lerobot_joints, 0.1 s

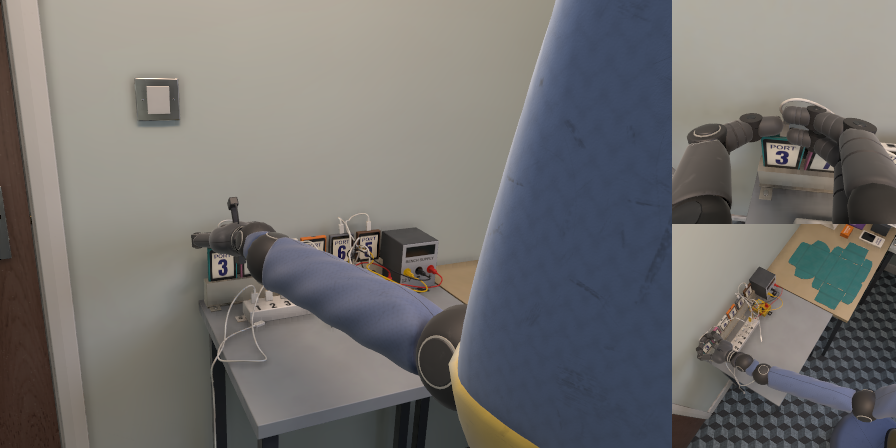R joints 24 -9 13 69 13 -14 76, 1086 -319 164, 92 -29 -27, -30 -95 0, 1, tips 0 -13 158, 15 7 158, -15 15 161. Torso joints 936. Base. Camera 47 349 602, 67 -67 -31, -70 -72 4
{"j1.pos": 24.2, "j2.pos": -9.1, "j3.pos": 12.7, "j4.pos": 69.2, "j5.pos": 12.9, "j6.pos": -14.4, "j7.pos": 76.1, "grip.pos": 1, "thumb_x.pos": 0.0, "thumb_y.pos": -12.6, "thumb_z.pos": 158.0, "index_x.pos": 15.2, "index_y.pos": 7.5, "index_z.pos": 157.8, "middle_x.pos": -15.2, "middle_y.pos": 14.5, "middle_z.pos": 160.9, "t1.pos": 936.0, "forward.pos": 0.0, "left.pos": 0.0, "turn_left.pos": 0.0}

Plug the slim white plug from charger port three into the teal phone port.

{"j1.pos": 24.2, "j2.pos": -9.1, "j3.pos": 12.7, "j4.pos": 69.2, "j5.pos": 13.0, "j6.pos": -14.4, "j7.pos": 76.1, "grip.pos": 0, "thumb_x.pos": 0.0, "thumb_y.pos": -7.6, "thumb_z.pos": 154.0, "index_x.pos": 15.2, "index_y.pos": 7.5, "index_z.pos": 156.8, "middle_x.pos": -15.2, "middle_y.pos": 7.6, "middle_z.pos": 156.9, "t1.pos": 935.7, "forward.pos": 0.0, "left.pos": 0.0, "turn_left.pos": 0.0}
